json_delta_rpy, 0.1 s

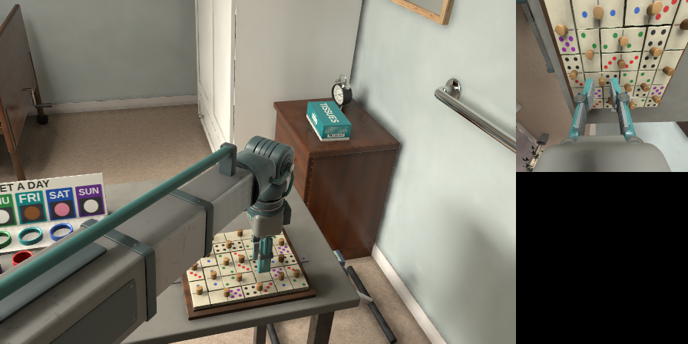R 229 -630 851, 0 0 -100, 88 -48 0, 26. Base. Camera -230 -140 1485, 59 -60 -54, -69 -72 4

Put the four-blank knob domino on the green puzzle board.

{"arm": {"position": {"x": -3.2, "y": 10.5, "z": 19.8}, "grip": 0.68}}
